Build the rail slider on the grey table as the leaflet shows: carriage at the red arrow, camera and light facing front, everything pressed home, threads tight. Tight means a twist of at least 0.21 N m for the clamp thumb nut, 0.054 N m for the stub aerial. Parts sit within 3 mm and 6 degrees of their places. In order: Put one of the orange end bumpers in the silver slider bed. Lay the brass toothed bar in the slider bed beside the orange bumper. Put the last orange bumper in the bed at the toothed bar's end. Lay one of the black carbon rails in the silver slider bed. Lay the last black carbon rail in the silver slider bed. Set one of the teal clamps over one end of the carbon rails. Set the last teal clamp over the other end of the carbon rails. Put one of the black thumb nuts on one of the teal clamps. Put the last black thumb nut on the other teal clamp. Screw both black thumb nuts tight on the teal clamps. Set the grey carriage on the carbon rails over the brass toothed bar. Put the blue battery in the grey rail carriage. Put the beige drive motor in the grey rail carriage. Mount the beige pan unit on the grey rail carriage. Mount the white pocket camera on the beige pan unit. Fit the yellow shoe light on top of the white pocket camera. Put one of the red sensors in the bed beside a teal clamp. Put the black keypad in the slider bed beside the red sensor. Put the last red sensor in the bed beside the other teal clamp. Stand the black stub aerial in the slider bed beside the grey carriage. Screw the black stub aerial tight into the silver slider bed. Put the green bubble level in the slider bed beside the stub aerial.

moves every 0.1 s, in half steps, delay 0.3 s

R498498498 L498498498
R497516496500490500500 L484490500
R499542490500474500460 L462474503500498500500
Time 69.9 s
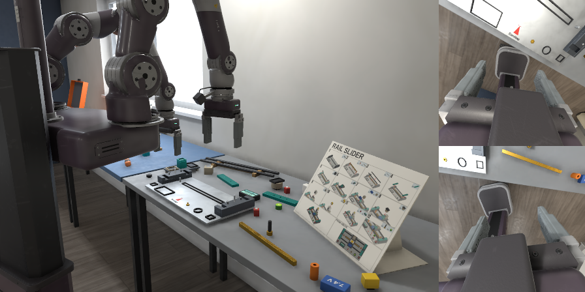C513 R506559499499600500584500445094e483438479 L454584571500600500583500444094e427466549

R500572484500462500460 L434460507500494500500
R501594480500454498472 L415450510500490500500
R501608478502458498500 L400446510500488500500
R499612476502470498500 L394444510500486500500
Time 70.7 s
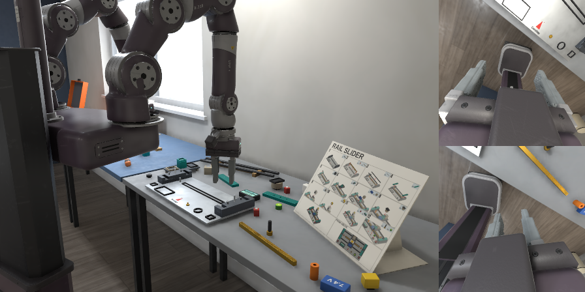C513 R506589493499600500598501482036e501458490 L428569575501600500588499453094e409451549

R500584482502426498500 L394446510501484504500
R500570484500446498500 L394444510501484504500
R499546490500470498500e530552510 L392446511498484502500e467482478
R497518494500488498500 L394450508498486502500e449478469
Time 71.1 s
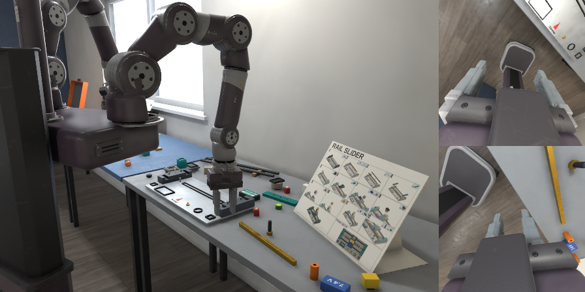C513 R506613488499600500593501537036e513485492 L404556577501600500594499465094e389439543

L406460509500490502500e460486473
L422474507501494504500e472494484
R500498500 L450484505e483496496
L478494501e494500501
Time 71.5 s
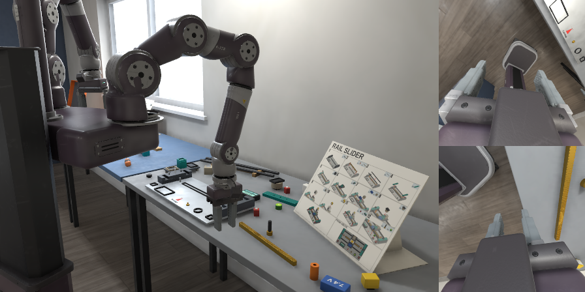C513 R506619487500600499587501550036e517492493 L385547580502600500597498474094e380435538

Le498502502
hold
hold
hold
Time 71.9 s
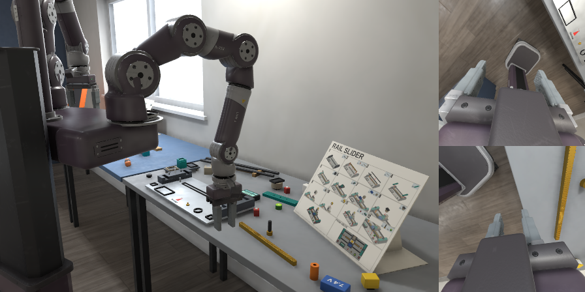C513 R506619487500600499587500550036e517492494 L376544581500600500597500476094e376434535

hold
R497496496 L495498497
hold
hold
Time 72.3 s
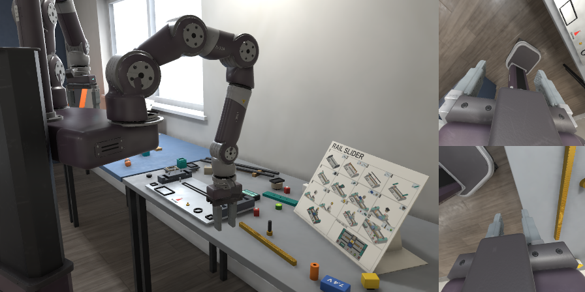C513 R506619487500600499587500550036e517492494 L376544581500600500597500476094e376434535

hold
B503497497
B509490489
B517479479
B525469469
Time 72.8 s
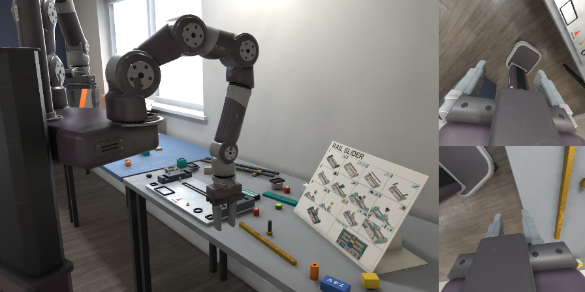C513 R506618487500600499587500550036e518492493 L376544581500600500597500476094e377434535

L516496498 B532461460
B537456454
B540452451
B539451451
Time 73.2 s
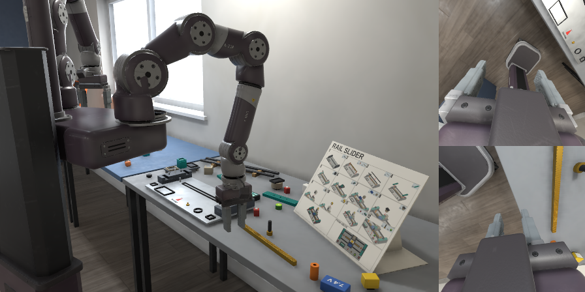C513 R519618481501600499590500543036e535492484 L396544583500600500595500469094e398434539

B537453453
B534458458
B529466464
B521475473
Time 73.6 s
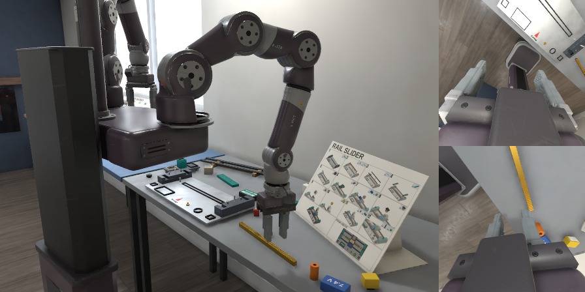C513 R544619469500600499595500531036e556492472 L435544586500600500590500457094e426434541

B513484484
hold
hold
hold
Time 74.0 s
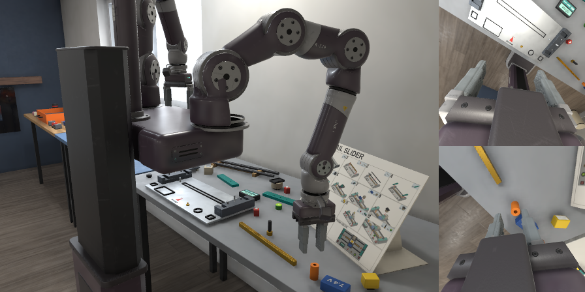C513 R564619454499600500598501520036e576492456 L470544583499600500585501447094e455434540

hold
hold
hold
hold
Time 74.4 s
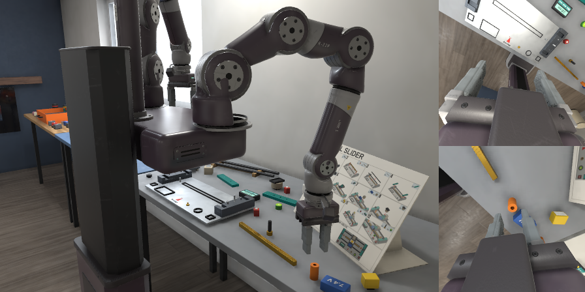C513 R564618454500600499598500520036e577492456 L469544583500600500585500447094e456434540

hold
hold
hold
R498532498
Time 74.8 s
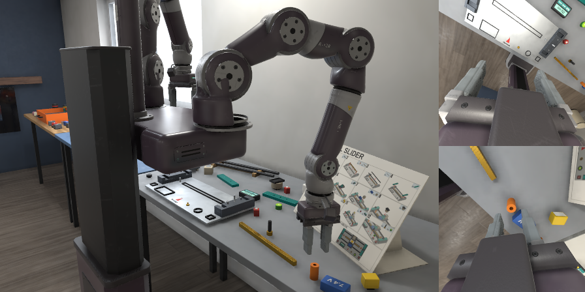C513 R565619454500600499598500520036e577492456 L470544583500600500585500447094e456434540

R497564496
R497570496
R500556498
R498530500500502498500
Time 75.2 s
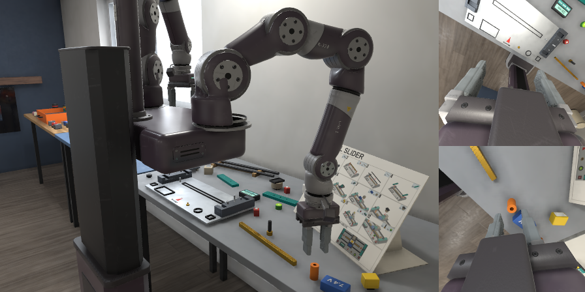C513 R564623453500600499598500520036e577499456 L470544583500600500585500447094e456434540

R498508500
hold
R500498498502500500464
hold
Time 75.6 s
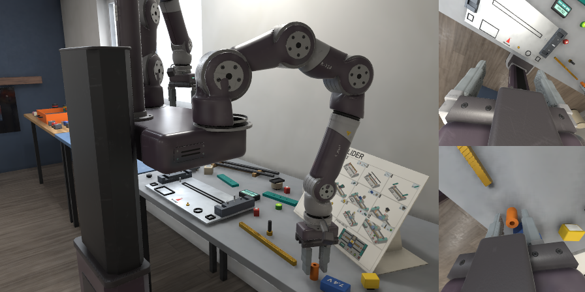C513 R564633453500600499598500519036e578507457 L470544583500600500585500447094e456434540

hold
hold
hold
hold
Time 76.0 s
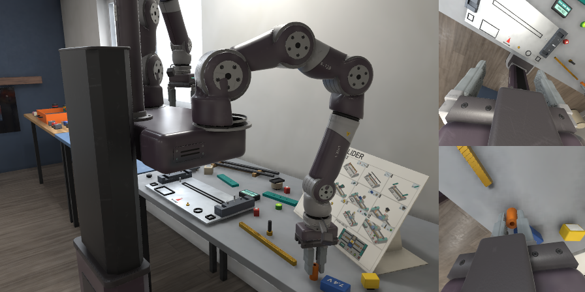C513 R564633453500600500598500519021e578507456 L470544583500600500585500447094e456434540

hold
Re513502506
Re519504507
hold
Re515506504
R498494500
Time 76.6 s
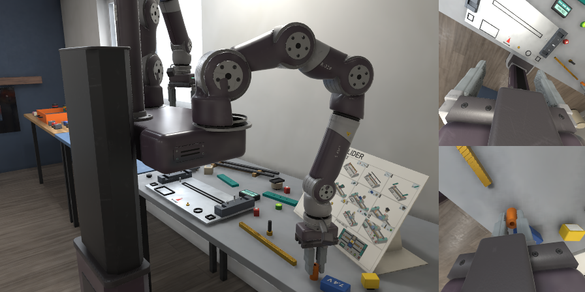C513 R564633453500600500598500519021e580507456 L470544583500600500585500447094e456434540

R494470501500498500500e511474507
R495440505
R487416520500496500500
R477406541500494500500
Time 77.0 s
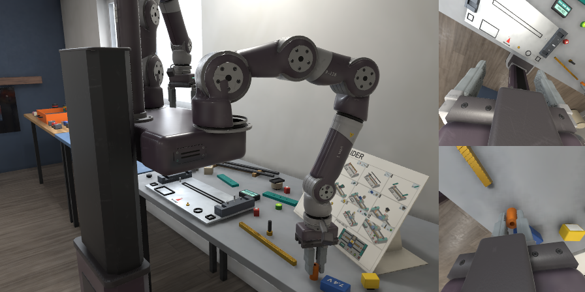C513 R564632453500600500598500519021e582505457 L470544583500600500585500447094e456434540

R463418568500492500500
R451440587500490502500
R445464600500488502500
R442482607502488502500
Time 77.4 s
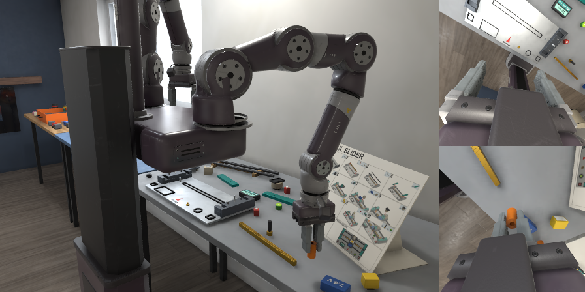C513 R561614460501600500597499523021e577488469 L470544583500600500585500447094e456433540

R442492609502486502500
R442496609502486502500
R442498607502486502500
R442500609502486502500
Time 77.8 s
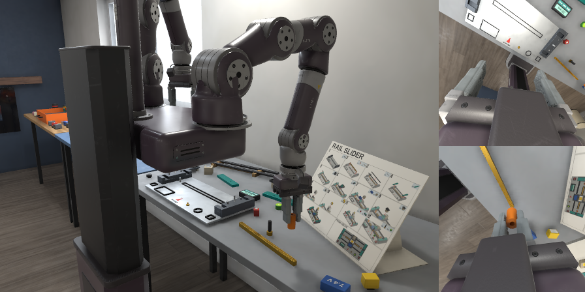C513 R552608478501600499595499530021e563482489 L470544583500600500585500447094e456433540

R442500609503484504500
R445498602503486504500
R460498578502490502500
R475498550500492500500
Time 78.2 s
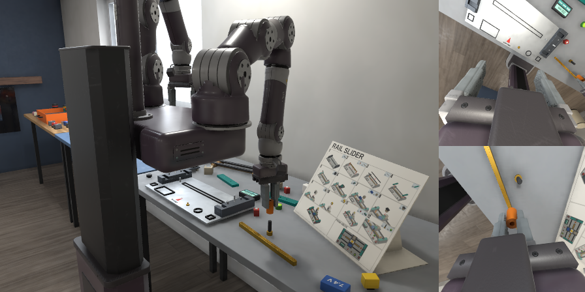C513 R540608502502600499592499540021e542480506 L470544583500600500585500447094e456433540

R481498537500494500500
R483498535502496500500
R483498535502496498500
R479498539500494498500
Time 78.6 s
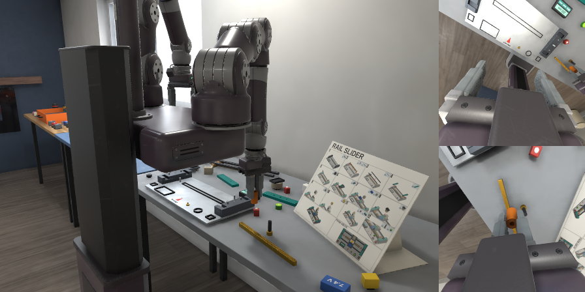C513 R531608520500600499588501547021e528481512 L470544583500600500585500447094e456433540

R466498563500492500500
R452500589500490500500
R444504605502488502500
R444510607502488502500
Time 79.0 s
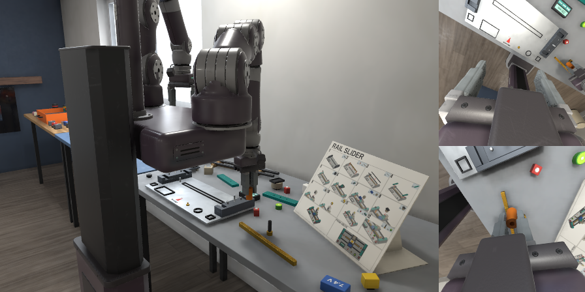C513 R527608527501600499586500550021e524481514 L470544583500600500585500447094e456433540

R447524598502490502500
R453542587502492500500
R468554561502494500500
R484556532504496501500
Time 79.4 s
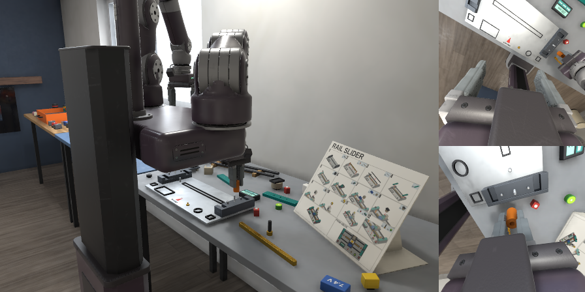C513 R517609548501600499582500557021e514489518 L470544583500600500585500447094e456433540

R493536511
hold
R499500496
hold
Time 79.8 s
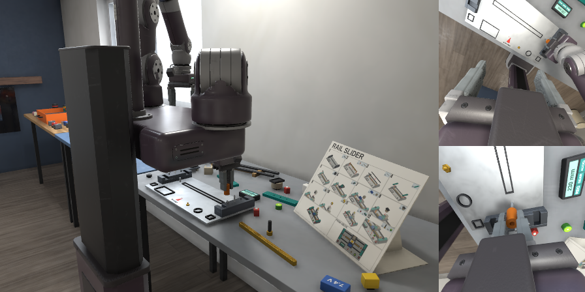C513 R510620562501600499579500561020e508507520 L470544583500600500585500447094e456433540

hold
R501502496
R503506494
R505508491
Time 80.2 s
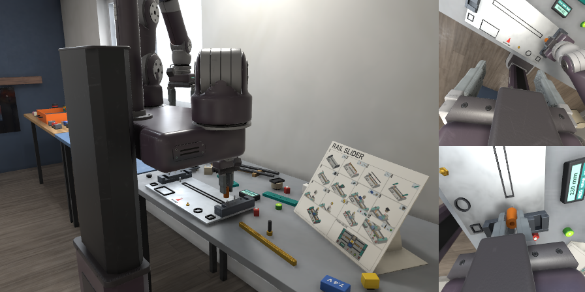C513 R509622563500600500579500561020e508509520 L470544583500600500585500447094e456433540

R505508491500500498500
R503506494
R499504496
R500504498
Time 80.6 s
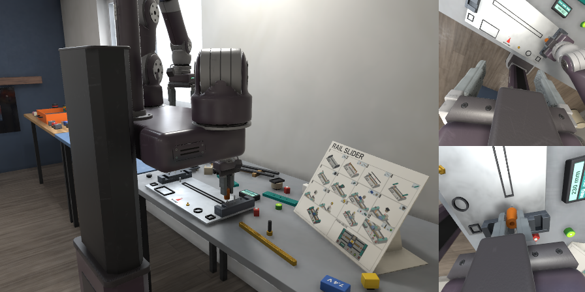C513 R510624562500600500579500561020e509510520 L470544583500600500585500447094e456433540

R500504498
R500504498
R500504498
R500506498
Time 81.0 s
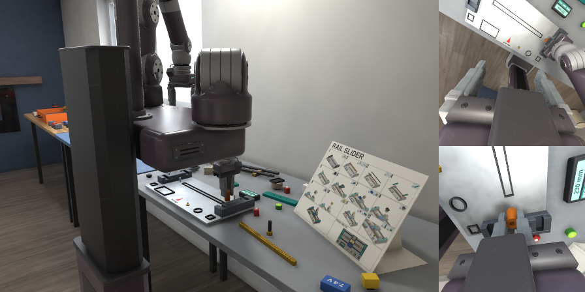C513 R510625561501600499579500561020e509511520 L470544583500600500585500447094e456433540

R500508498
R500510498
R499510496
R499510496
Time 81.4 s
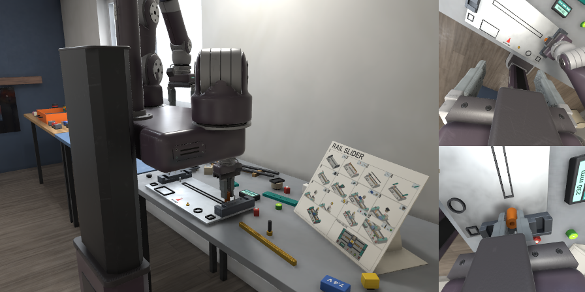C513 R510627561501600499579500561020e509513520 L470544583500600500585500447094e456433540

R500508498
R500506500
R500506498
R500506498
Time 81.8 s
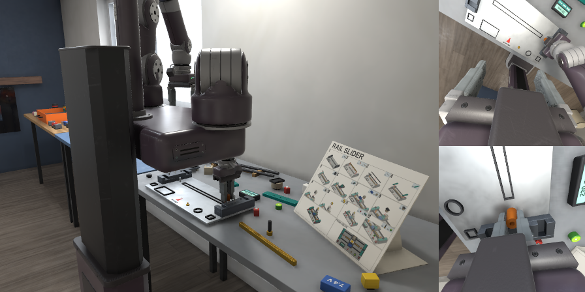C513 R510629561501600499579500561020e509516519 L470544583500600500585500447094e456433540

R500504498
hold
hold
R499502496500500500518
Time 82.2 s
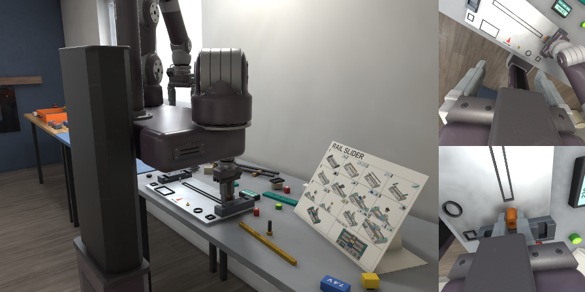C513 R510630562501600499579500561020e509518519 L470544583500600500585500447094e456433540

hold
R500500498
hold
hold
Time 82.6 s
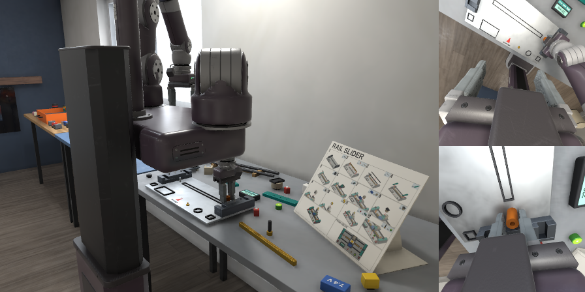C513 R510631561501600499579500561039e509518519 L470544583500600500585500447094e456433540

hold
hold
hold
hold
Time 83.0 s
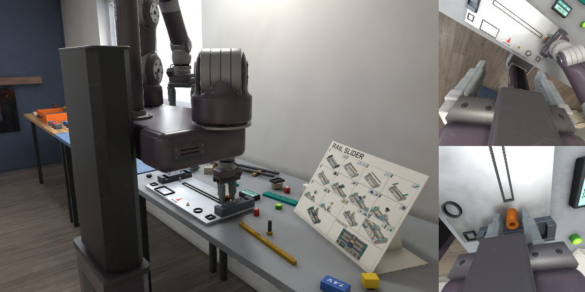C513 R510631562501600499579500561038e509518519 L470544583500600500585500447094e456433540

R501498496
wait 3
R502466498
R503434494500502500500 L503500494500498500460
R513410474500510500500 L522514481500486500460
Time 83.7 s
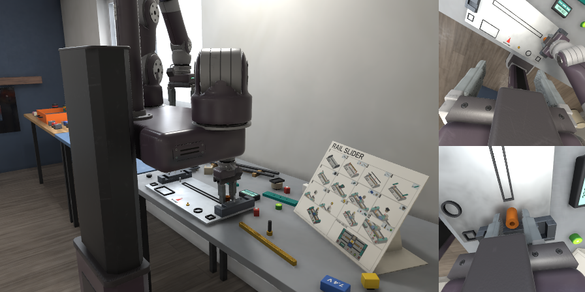C513 R510631561501600499579500561038e509518519 L470544583500600500585500447094e456433540

R527402450500520500500 L544530466500470500460
R541406428500528500500 L564546451500452500471
R550418410498534500500 L579560441502438500500
R555428402498538500500 L584566438502426498500
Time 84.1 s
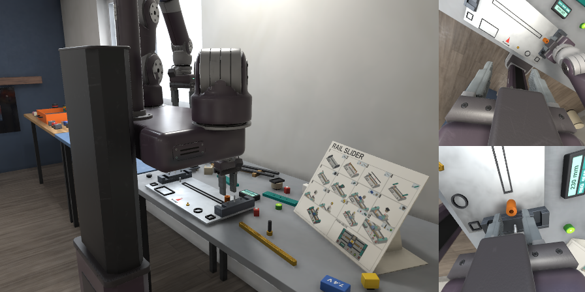C513 R512619560501600500581499559038e510504520 L472546582500600500587500450055e457434540

R557434399498544500500 L584568436499420496500
R557438399498548500500 L582568436499414496500
R555438400496550501500 L582568434500410498500
R557438397496554501500 L579568431501410496500
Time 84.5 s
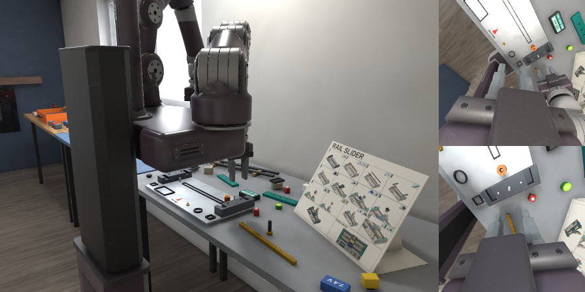C513 R521601543501600501593499538038e517479515 L487558571498600500600502492026e468439543

R557440397498556500500 L575568427501416496500
R556440395498556500500 L572568421499440496500
R557438397498558500500 L567568416499470496500
R557438397498558500500 L560566411499498496500
